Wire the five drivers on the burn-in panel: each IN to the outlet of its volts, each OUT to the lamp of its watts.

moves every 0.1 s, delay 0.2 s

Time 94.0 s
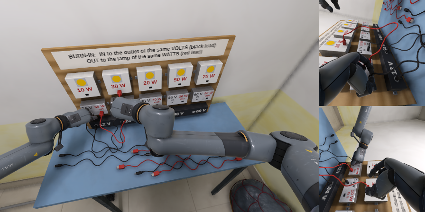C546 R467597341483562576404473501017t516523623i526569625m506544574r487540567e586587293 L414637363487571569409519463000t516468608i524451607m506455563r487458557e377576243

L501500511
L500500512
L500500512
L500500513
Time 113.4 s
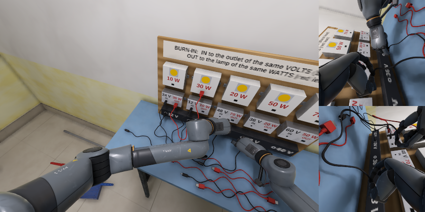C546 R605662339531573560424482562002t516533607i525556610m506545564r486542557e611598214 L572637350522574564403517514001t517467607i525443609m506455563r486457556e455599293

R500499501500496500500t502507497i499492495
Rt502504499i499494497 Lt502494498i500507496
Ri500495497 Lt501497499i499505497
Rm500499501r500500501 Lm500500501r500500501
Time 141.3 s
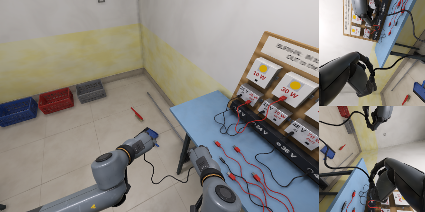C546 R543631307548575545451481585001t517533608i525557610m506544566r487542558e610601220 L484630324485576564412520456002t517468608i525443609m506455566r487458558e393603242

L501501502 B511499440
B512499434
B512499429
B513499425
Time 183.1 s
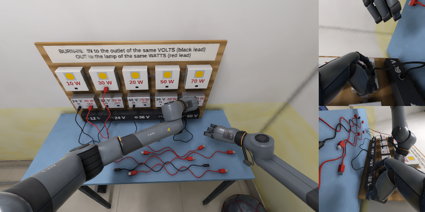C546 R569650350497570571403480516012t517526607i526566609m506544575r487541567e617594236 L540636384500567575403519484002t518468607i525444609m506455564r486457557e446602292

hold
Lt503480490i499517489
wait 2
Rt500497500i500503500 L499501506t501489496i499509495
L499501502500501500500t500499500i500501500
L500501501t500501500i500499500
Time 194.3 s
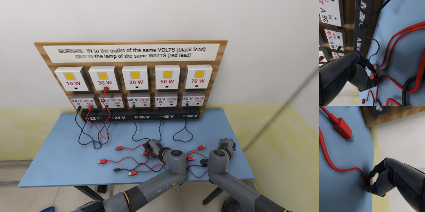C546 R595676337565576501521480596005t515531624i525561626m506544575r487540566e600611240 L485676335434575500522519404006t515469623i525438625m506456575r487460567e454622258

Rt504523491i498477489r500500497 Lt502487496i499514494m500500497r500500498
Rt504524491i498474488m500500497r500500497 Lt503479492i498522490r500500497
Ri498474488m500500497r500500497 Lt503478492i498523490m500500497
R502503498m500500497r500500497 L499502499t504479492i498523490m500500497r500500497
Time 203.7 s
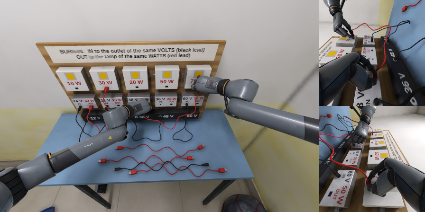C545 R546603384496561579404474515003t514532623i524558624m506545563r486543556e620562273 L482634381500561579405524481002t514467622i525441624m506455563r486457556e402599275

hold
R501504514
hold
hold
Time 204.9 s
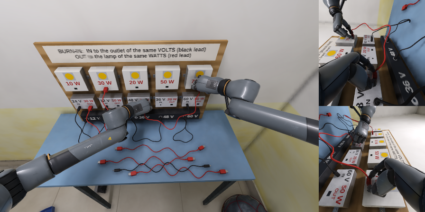C546 R546603381496561579404475515007t513530623i525561625m506545563r486543556e621562268 L482634378500561579405524481006t514470623i525438624m506455563r486457556e401599270

R500493484t503495500i501507500m500498507r500499505 L501493483i501494500m500502507r500503506
R501489477t503497500m500499508r500499505 L501490478t502503501i500496501m500502507r500502507
R500487473500501500500m500500506r500499506 L501487474500499500500t501501501m500500506r500501506
R497489475499507501500m500500505 L502489477499493499500m500499505r500500504
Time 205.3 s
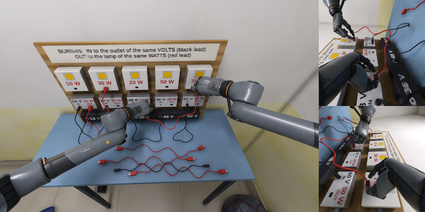C546 R546600375496561579404475515014t515524623i525567625m506543569r487542561e623562263 L482631372500561579405524481014t516475623i525433625m506457570r487460562e398599266

R495493478498514501500m500500503r500499504 L504491482498485499500t501500500r500500503
R492495475498518501500m500500502 L506490482498481499500
R489496471498519501500 L508487479498480498500m500500501
R487504467498519502500r500500501 L509484477499480498500e527523487
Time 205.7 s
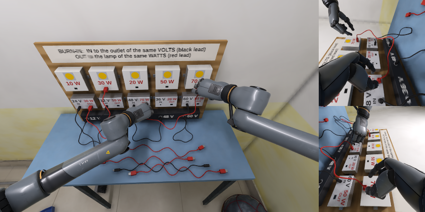C546 R545597364508563577409474531015t516525623i525568625m506543574r487541566e624572255 L483627362487563577410525464014t517475623i525433625m506456574r487460566e402606259

R487514466498519502500t501500500 L510481475499480499500e529521492
R494525467498519501500 L511481472498481499500
R501533469498519501500 L512483470498481498500
R510538470498519501500 L510489466498480498500
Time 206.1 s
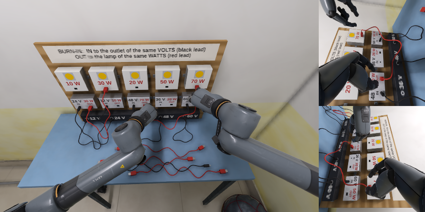C546 R541602350527566570422473556015t517525623i525568625m506544575r487541567e618589249 L486619352468565568425526439014t517475623i525433625m506456575r487460566e414616254

R515541471498519501500 L507497462498480499500
R519542472498519501500 L500510461498480499500
R522542473498518501500 L494523463498480499500e515508476
R524542475498518501500 L489532467498481499500e509505475
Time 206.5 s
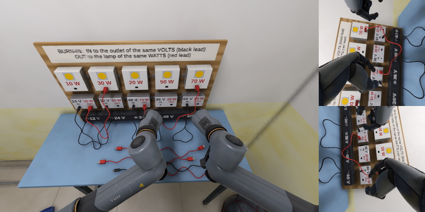C546 R548619337544569558441473577015t517525623i525568625m506544575r487541567e611601235 L487618336452568555447526420014t517475623i525433625m506456575r487460566e427622247

R525541476497518501500 L487538471498481499500e507503475
R527541476497519501500 L485543473497480499500e507502475
R528541477498519501500 L484544475498481498500
R528542478498519501500 L483547476498481498500
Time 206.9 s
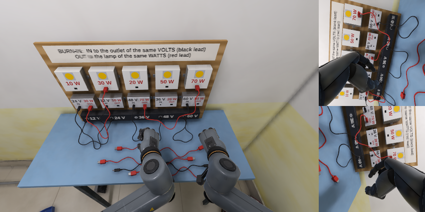C546 R560637325556572541465475590015t517525623i525568625m506544575r487541567e607605222 L481634322440571537473525407014t517475623i525433625m506456575r487460566e430624236

R528541479498518501500 L483547479498481499500
R525539482498518501500e488508489 L485545483497480499500
R521536486497519501500e485511496 L487541488497480498500
R515530491497519501500 L492534493498481498500
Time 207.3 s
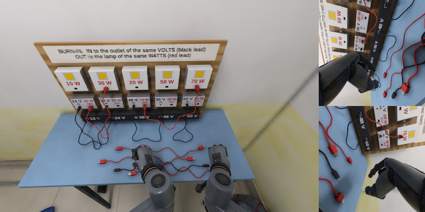C546 R572655316564574523491477597015t517525623i525568625m506544575r487541567e602607214 L474653312434573516501522403014t517475623i525433625m506456575r487460566e434624228

R509524495498517501500 L495526496498483498500
R503513498499511501500 L498514498499489499500
R501504500
L500500500
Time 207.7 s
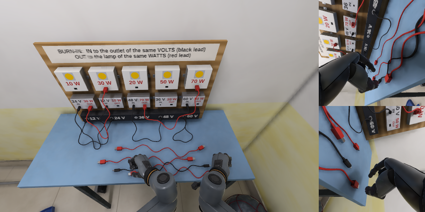C546 R576665312566575505515480597015t517525623i525568625m506544575r487541567e594613215 L471665309434575499525520405014t517475623i525433625m506456575r487460566e442625227

hold
hold
hold
R501513500 L499506501499495500500
R501526499499500500500 L499513502499489499500
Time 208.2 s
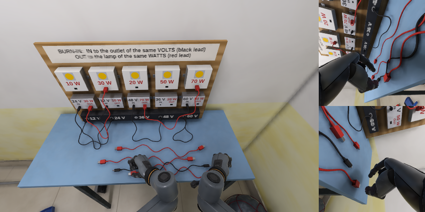C546 R576665312565575505515481597015t517525623i525568625m506544575r487541567e593613215 L471665309434575498525520405014t517475623i525433625m506456575r487460566e443625227

R501526499 L499515503499487499500
R500519500 L499515502499488500500
R500513500 L499515501500493500500
R500509500 L500515500
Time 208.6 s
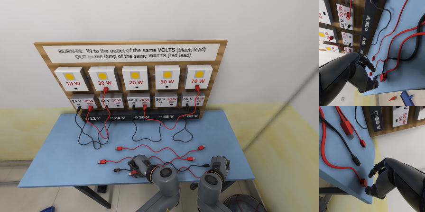C546 R577674312566575504515481597015t517525623i525568625m506544575r487541567e591615216 L471670310436575487539518410014t517475623i525433625m506456575r487460566e450625231

R500505499 L500513499
Rt502500501 L500510500
Rt503499501
Rt504498501
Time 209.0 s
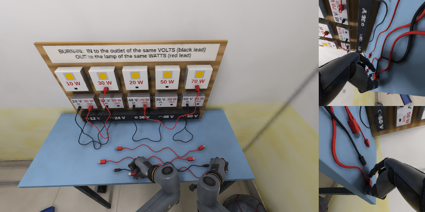C546 R577677312566575504515481597013t514526623i525568625m506544575r487541567e592615217 L471676310436575485543519411014t516475623i525433625m506456575r487460566e452625233

Rt504498501 Lt503501501
hold
Rt504501501i500499500 Lt503499501i500504500
Rt503504500i500496500 Lt502496501i499506500
Lt502495500i499507499
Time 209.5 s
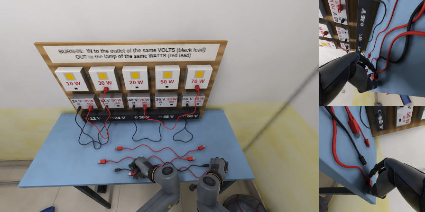C546 R577677312566575504515481597013t514527623i525568625m506544575r487541567e591615217 L471676310436576485543519411013t514474623i525433625m506456575r487460566e452625233

Rt502505500i499496500 Lt502494500i499508499
Ri500496500 Lt503493499i500503499
Lt502494500
Rt502504500i499496500 Lt502495500
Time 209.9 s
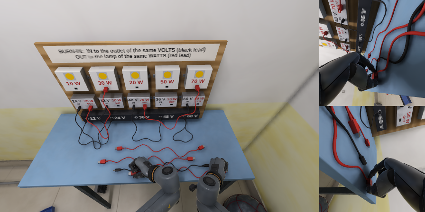C546 R577677312566575504515481597007t515530623i525564625m506544575r487541567e591615217 L471676310436576485543519412006t515469624i525437626m506456575r487460566e452625233

Rt502505500i500495500 L500503499499500500500t502496499i500508498
Rt502500500i500499500 Lt503487495i499518494m500500497r500500498
Rt502508498i499491497m500500499r500500499 Lt504479491i498526489r500500497
Rt503517494i498483493m500500497r500500497 Lt504478491i498527488m500500497
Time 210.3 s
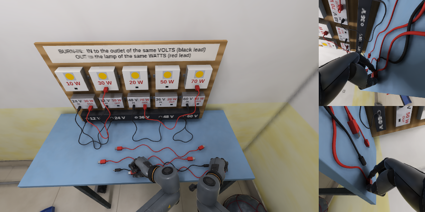C546 R577677312566575505515481597004t515532624i525562625m506544575r487541567e591615217 L471676310436575485543519412003t516465623i525437625m506456574r487460566e452625233

Rt504524491i498476489 Lt504479492i498527489m500500497r500500497
Rm500500497r500500497 Lm500500497r500500497
R501502499t505522492m500500497r500500497 L500502499m500500497
R501500499m500500497r500500497 L500500498m500500497r500500497
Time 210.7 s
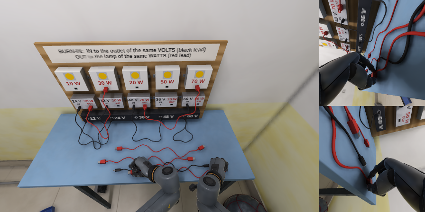C546 R577677313565575505515480597001t513535622i525561625m506544571r487541564e591615217 L471676310436575485543519412000t514464622i525438625m506456570r487460562e452625232

R501495499t507521492m500500497r500500497 L500495498
R501488499i498476489m500500497r500500497 L500488499t506479492i498526488m500500497r500499497
R500479499t507515495i499482493m500500497e507496498 L500479500t506481493i498523490m500500497
R500475499t506508498i499489496m500500497r500501497 L499476500t506488497i499516494m500500497r500499498
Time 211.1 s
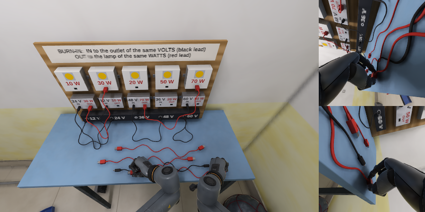C546 R577674312565576504515481597000t513535622i525561625m506544568r487541560e592615216 L471674310436575485543518411000t513464622i525439625m506456567r487459559e451625231

R500483500t506508498m500500497 L499484500t505492498i499513496m500499498r500499498
Rm500501498 L500494500t505491498r500499499
Rt504510497r500501499 Lr500499499
Lt504489497
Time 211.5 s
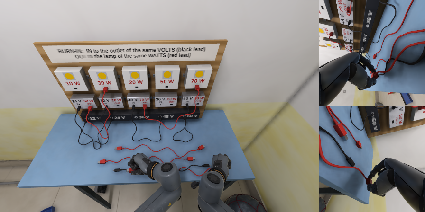C546 R577667312565576504515481597003t515533623i525561625m506544564r487542557e594613215 L471667310436576485543518411003t514466623i525439625m506455564r487458556e451625231

R500499499 L500499499i499512496
R500495493 L500495493e496500498
R500489485 L500490486
R500481480 L500481481
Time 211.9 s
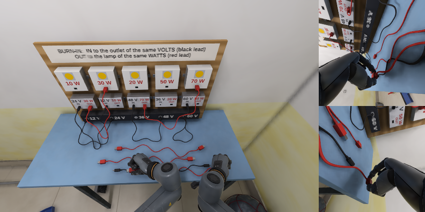C546 R577666311565576504515481597003t516533623i525561624m506545564r486542556e594613214 L471666308436575485543518411003t514467623i525440625m506455564r486457556e450625230

R500473479 L501473479
R501465483 L501465483t503487496i499513495
R500460490t502512497i499488496 L501460489t503484495i499515494e504498490
R500458497t503515496i499486495 L500458496t504482494i499518493e512498491
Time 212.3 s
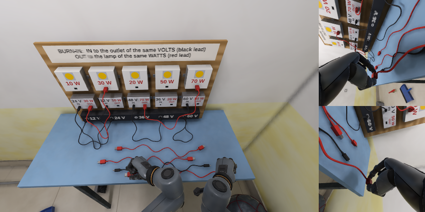C546 R577655303565576505515481597003t516533623i525561624m506545564r486542556e597608207 L471655301436576485542518411003t514467623i525440625m506455564r486457556e448625225

R500461501t503517495i499484494 L500461501t505480493i499520492e516498494
R500475501t504515495i499485494 L499475501t506478492i498522491e511498497
Rt504512497i499488496m500501499 Lt506476490i498524489
Rt504510497i499489496 L500499500t506479492i498521491
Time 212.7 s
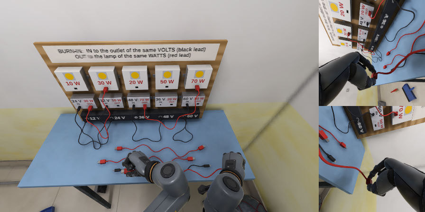C546 R577640302565576504515481597003t514534623i525561625m506545564r486542556e598607206 L471639300437576485543518411001t512466623i525440625m506455564r486457556e453624221

Lt507487496i499514495m500500499
Lt507491498i499511496
Rt503511497 Lt507490498
Lt506489497
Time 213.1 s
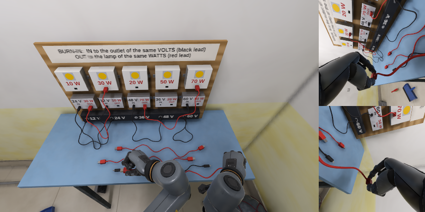C546 R577640302565575504515481597004t515533623i525561625m506546563r486542556e598607206 L471639300436576485543518411002t512466623i525440625m506455563r486457556e453624222

Lm500500501
hold
hold
hold
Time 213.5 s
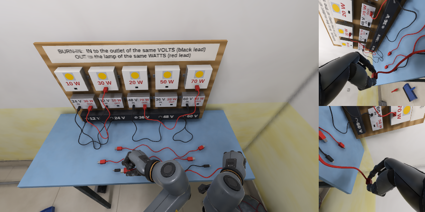C546 R577640302565575504515481597004t515533623i525561625m506546563r486542556e598607206 L471639300436575485543518411003t513467623i525440625m506455563r486457556e453624222

R496485504500493500500 L500495500501508500500
R491471510501485500500e518488505 L500489500501516500500
R482469521501483500500e515495518 L500484501501519499500
R473476532500483500500t503513496i499487496e505508531 L500481504501518499500t503485496i499514495
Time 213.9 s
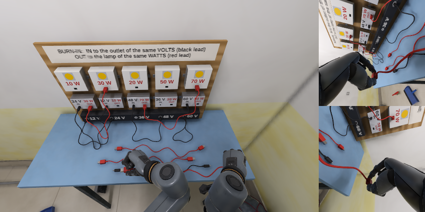C546 R575634304565575511505481598004t515533623i525561625m506546563r486542556e601604206 L471637300435576493532519407003t514467623i525440625m506455564r486457556e448624220

R467486540500483501500t502511497i499489497e498514538 L501481509501518499500t504483495i499516494
R466494543501483501500t503512496i499488496 L501481514501519499500t504481493i499518492
R465500542501483500500t504515496i499486495 L502482518502519499500t505479492i498521491
R465503540501483500500t504517494i499484493 L502484520502519499500t506477491i498523490
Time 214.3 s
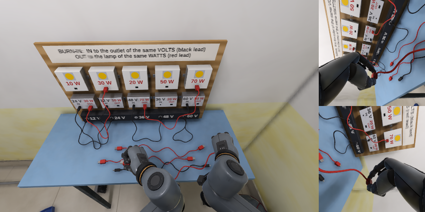C546 R562627321560575528480480596003t514533623i525561625m506546563r486542556e602609222 L472629304437577512506520402002t512466623i525440625m506455564r486457556e439623220

R465505539500483501500t504519494i498481492 L502487523502519499500t507476491i498524489
R465507539500483501500t504521492i498479490 L502489526501519499500t508477491
R465509537501482501500t506523491i498477489 L502491530501519499500
R467510535501482501500i498478490e498497530 L502492532502519498500
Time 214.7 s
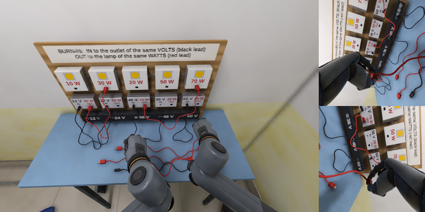C546 R547628338551575542457480588002t513534623i525560625m506546563r486542556e598612238 L473623315444577531478522405000t510465622i525441625m506455564r486457556e431623225

R469510531501483501500e499495528 L502492534502519498500
R471510528500483501500 L502494535501519499500
R472509525500482502500 L503495538501519499500e479494526
R473509523500482502500 L502495540502518498500e478492528
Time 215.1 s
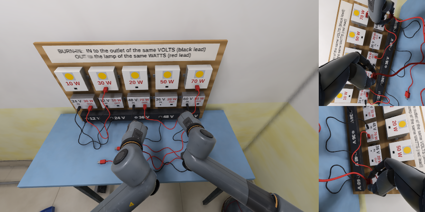C546 R532632352539575554436479574002t512534623i525560624m506546563r486542556e597611251 L475620330456577546453524415000t510464622i525440625m506455564r486457556e423622233

R475508520501483501500 L501492541502518498500
R476505518501483501500 L501490542501519498500
R483500517500482501500 L499484541501519498500t510477491
R492496519500482501500t509523492 L496476538502519498500
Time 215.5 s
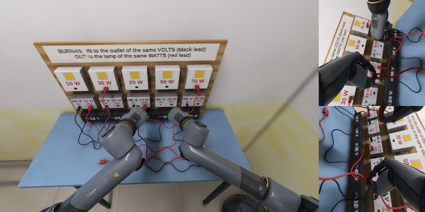C546 R520635361523574563420478556002t512534623i525560624m506546563r486542556e596608260 L476617348472577558432526432000t510464622i525441625m506455564r486457556e415618246

R499496518500483501500 L494471533502519499500
R502498516500483501500 L492471528501519499500
R502500511500483501500 L493480525501519498500
R503500507500484501500 L494490522501518498500
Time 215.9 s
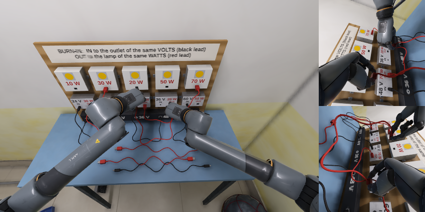C546 R517634369506574567408478533002t513534623i525560624m506546563r486542556e602597269 L475606362490576565416528454000t510464622i525440625m506455564r486457556e402606260

R503500504500490500500t506524491i498477490 L495497514501511499500
L497499506500504499500
R501500499t506518494i499483493 Lt510480493i498521491
Rt506511497i499489496r500501500 Lt510487497i499514495m500500499
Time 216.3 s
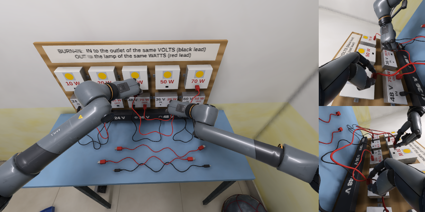C546 R518634371496574567404478519002t512535623i525560625m506546563r486542556e606587274 L474603369503575566410530470000t510464622i525440625m506455564r486457556e396597265

Lt510490498i499511496
Lt508489497
L499501500t505487496
Lt503487496
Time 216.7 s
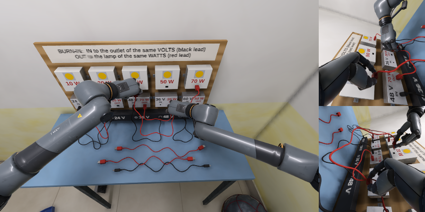C546 R518633371496574567404477519003t513534623i525560625m506546563r486543556e606587275 L474603369503575566410530470003t516467624i525439625m506455563r486457556e395597266

hold
hold
hold
Lt502488496m500500501
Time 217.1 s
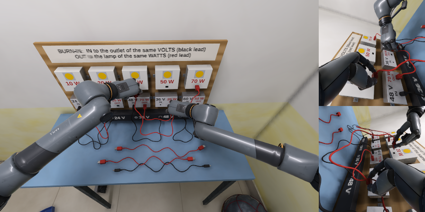C546 R518633371496574567404477519003t514534623i525560625m506546563r486543556e606587275 L474603369503575566410530470003t516467623i525439625m506455563r486457556e395597265

hold
hold
hold
hold
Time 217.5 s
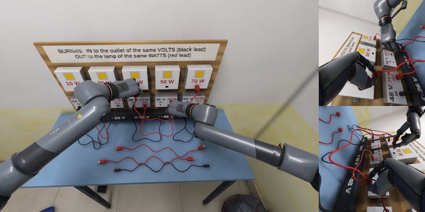C546 R518634371496574567404477519003t514534623i525560625m506546563r486543556e606587274 L474603369503575566410530470003t514467623i525439625m506455564r486457556e395597265

R500500509499501504500 L500500510499503502500
R499500517498502506500 L500500519499506504500
R500500514499502504500 L500500516t502487496i499513495
R500501506 Lt503484495i499515494
